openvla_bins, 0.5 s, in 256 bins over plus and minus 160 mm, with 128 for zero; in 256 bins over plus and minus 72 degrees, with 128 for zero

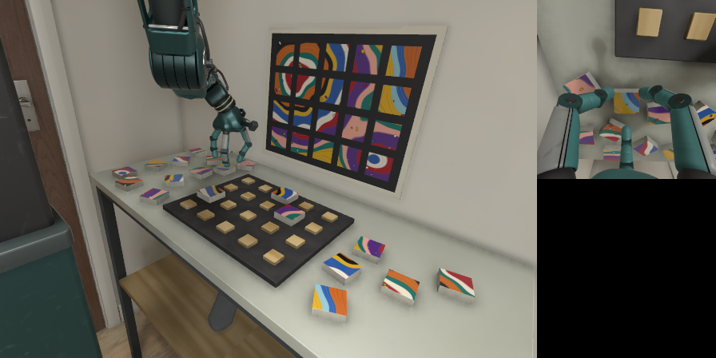R -119 -61 870, -6 91 41, -93 11 -36, 65, tips 0 -29 152, 25 15 152, -55 32 152. Base. Camera 1194, 6 -91 -41

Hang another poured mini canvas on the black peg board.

127 146 137 128 128 128 113 128 128 128 128 128 128 128 128 128 128 128 128
